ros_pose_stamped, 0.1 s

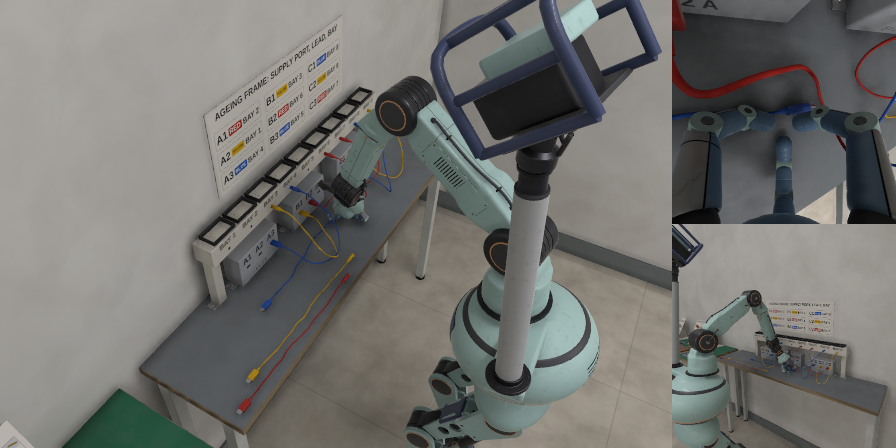R 500 -211 8, 25 -47 -85, -59 -77 26, 21, tips 0 -19 133, 16 9 133, -16 9 132. Base. Camera -101 924 1178, 36 -63 -69, -87 -49 0
pose: {position: {x: 0.4996, y: -0.2113, z: 0.0081}, orientation: {x: 0.920, y: -0.277, z: 0.195, w: 0.197}}
gripper: {position: 0.0209}
thumb: {thumb_x: 0.0000, thumb_y: -0.0189, thumb_z: 0.1328}
index: {index_x: 0.0157, index_y: 0.0091, index_z: 0.1327}
middle: {middle_x: -0.0158, middle_y: 0.0091, middle_z: 0.1321}
base: {forward: 0.0000, left: 0.0000, turn_left: 0.000}

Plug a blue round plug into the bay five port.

pose: {position: {x: 0.4794, y: -0.2125, z: 0.0061}, orientation: {x: 0.921, y: -0.274, z: 0.193, w: 0.200}}
gripper: {position: 0.0207}
thumb: {thumb_x: 0.0000, thumb_y: -0.0185, thumb_z: 0.1329}
index: {index_x: 0.0150, index_y: 0.0089, index_z: 0.1321}
middle: {middle_x: -0.0157, middle_y: 0.0091, middle_z: 0.1322}
base: {forward: -0.0001, left: 0.0000, turn_left: 0.000}
